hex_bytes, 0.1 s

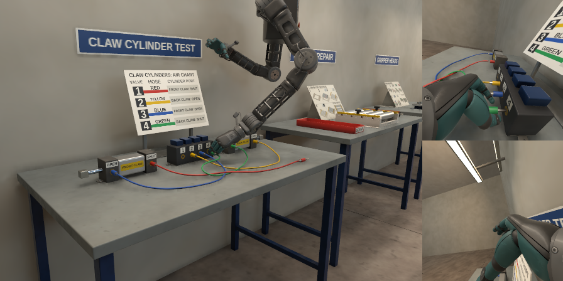R 43 -107 1755, 11 41 -90, -72 -60 -36, 96, tips 15 -12 123, 21 106 124, 4 106 125, -13 107 122. L 10 365 1453, -55 74 40, 58 -1 81, 16, tips 15 -25 124, 15 -69 125, 6 -43 74, -10 -40 66. Base. Camera 413, 0 21 98, 100 -1 0

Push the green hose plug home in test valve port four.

8008008008008008000008008008008008008008008008008008008007FC8057EF800800800D53800800800800800800800800800800800800800800800
